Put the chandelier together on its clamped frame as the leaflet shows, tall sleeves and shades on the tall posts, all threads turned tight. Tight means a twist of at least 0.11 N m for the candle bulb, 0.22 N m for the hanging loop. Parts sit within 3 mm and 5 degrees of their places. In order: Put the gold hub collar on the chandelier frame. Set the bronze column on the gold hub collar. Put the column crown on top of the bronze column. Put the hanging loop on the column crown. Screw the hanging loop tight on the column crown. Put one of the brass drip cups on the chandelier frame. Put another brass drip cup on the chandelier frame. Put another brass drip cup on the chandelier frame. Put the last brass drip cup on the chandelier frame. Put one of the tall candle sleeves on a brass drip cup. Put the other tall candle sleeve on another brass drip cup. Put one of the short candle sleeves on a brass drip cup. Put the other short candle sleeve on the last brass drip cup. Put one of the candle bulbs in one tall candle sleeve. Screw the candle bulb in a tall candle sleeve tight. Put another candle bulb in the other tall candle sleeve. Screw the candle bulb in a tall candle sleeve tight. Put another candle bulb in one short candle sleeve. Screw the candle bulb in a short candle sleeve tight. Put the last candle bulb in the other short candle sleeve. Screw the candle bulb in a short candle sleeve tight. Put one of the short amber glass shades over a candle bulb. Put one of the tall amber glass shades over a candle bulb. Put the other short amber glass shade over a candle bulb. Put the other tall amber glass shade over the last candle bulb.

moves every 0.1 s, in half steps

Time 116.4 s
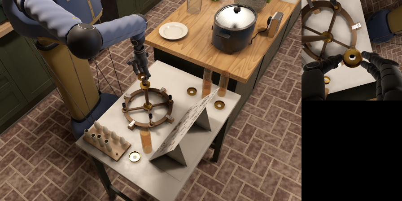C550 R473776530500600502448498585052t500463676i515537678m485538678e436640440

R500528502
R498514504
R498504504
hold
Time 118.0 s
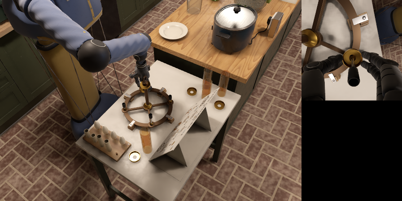C550 R473800530499600501448499585052t500463676i515537678m485538678e439659443

Rt500505500m500495499
R498496502t500502500i500499500m500498500
R500494502t500499500i500501500m500501500
R500488502t500498500i500502500m500502500e500486498
R500470504t500497500i500503500m500503500
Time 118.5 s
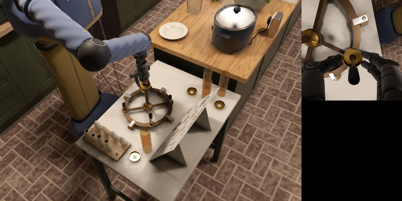C550 R473799530499600501448499585055t500461677i515538678m485539678e439658443

R500450506t500496500i500504500m500504500
R513436519500504500500t500496500
R533430534500508500500m500502500
R564440551498510500500e550464546
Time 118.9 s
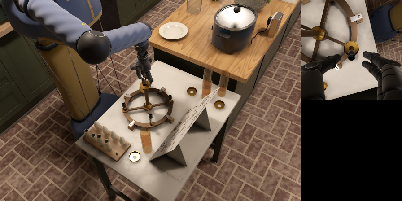C550 R476788533500600501450499587062t500457677i515541678m485542678e441650445

R591456563498512500500t500499500i500501500e565472563
R609474560500514500500
R616486547500514500500
R622494527500516500500
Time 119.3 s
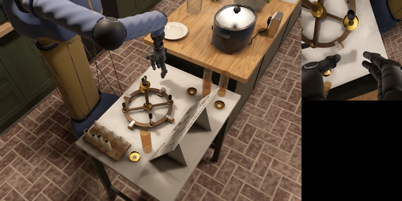C550 R501781545499600501460499592063t500456677i515542678m485542678e455646458

R625502509500516498500e542510553
R625510489500516498500
R622514471498514496500
R615522453498514496500e522522530
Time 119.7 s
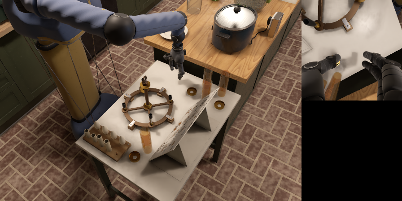C550 R527784541499600500470499596063t500456677i515542678m485543678e463649468

R606526442500514496500e518524523
R588532437500514496500e511528517
R566536441498510496500
R541538457498506496500
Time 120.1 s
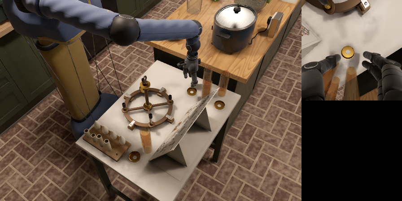C550 R545792529499600500479499598063t500456677i515542678m485542678e466654473

R522536474498504496500
R507528487
R502516496
R498506500
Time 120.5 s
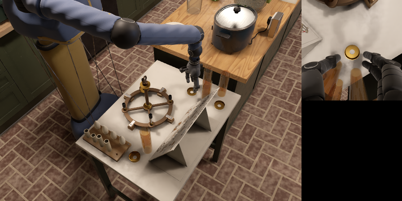C550 R547797527500600500480500598063t500456677i515542678m485543678e466658474

R498502502500500500500
hold
hold
R496518502
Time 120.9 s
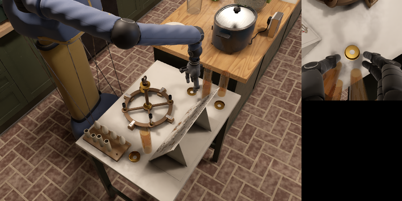C550 R547797527500600500480500598063t500456677i515542678m485543678e466659474

R496538502
R496550502
R500546500
R498534502
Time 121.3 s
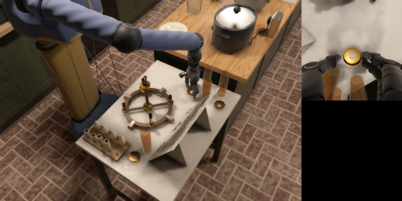C550 R546807526500600500480500598063t500456677i515542678m485543678e467665476

R498518504
hold
hold
R500504502
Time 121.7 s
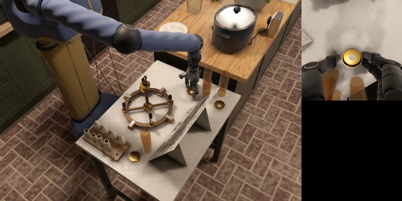C550 R546809527500600501480499598063t500456677i515541678m485542678e467667476

Ri500502501
Rt500504500i500497500m500496500
R498502502t500505500i500496500m500495500
Ri500495500
R498502502t500505500m500495500
